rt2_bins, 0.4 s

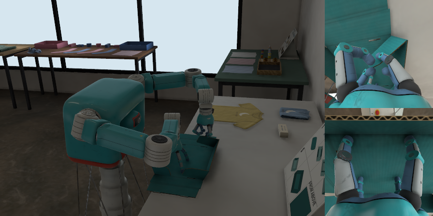R 337 -37 12, 0 0 -100, 71 70 0, 126, tips 0 -73 123, 73 0 123, 0 73 123, -73 0 123. L 450 151 69, 0 1 -100, 83 55 0, 5, tips 0 -1 123, 19 0 91, 0 -19 91, -19 0 91. Base. Camera 689 -1294 781, -28 89 -35, 96 28 -4

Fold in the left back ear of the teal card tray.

0 128 128 128 128 128 128 17 128 129 128 127 128 127 128 128 128 129 128 128 132 121 127 128 128 132 246 128 128 129 128 128 128 128 128 128 128 128 128 128 128 128
